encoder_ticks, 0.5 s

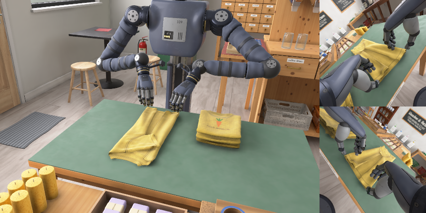R joints 7 36 -54 138 2 -74 45, 334 -52 48, 6 13 -99, 91 41 11, 32, tips 15 23 124, 21 70 125, 4 70 125, -13 71 122, -28 72 109. L joints 40 52 -88 139 4 -67 73, 344 85 48, 6 -12 -99, -91 40 -11, 32, tips 15 -23 124, 21 -71 125, 4 -71 125, -13 -71 122, -28 -73 110. Torso joints 696. Base. Camera 1461 321 583, -87 -25 -43, -29 96 3
2125,2461,1430,3623,2067,1207,2555,32,15,23,124,21,70,125,4,70,125,-13,71,122,-28,72,109,2509,2641,1051,3630,2089,1285,2877,32,15,-23,124,21,-71,125,4,-71,125,-13,-71,122,-28,-73,110,696,0,0,2048

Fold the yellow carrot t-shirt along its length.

2108,2463,1423,3592,2046,1246,2558,32,15,24,124,21,70,125,4,70,125,-13,71,122,-28,72,109,2500,2632,1030,3599,2059,1308,2893,33,15,-23,124,21,-70,125,4,-71,125,-13,-71,122,-28,-73,110,695,0,0,2048
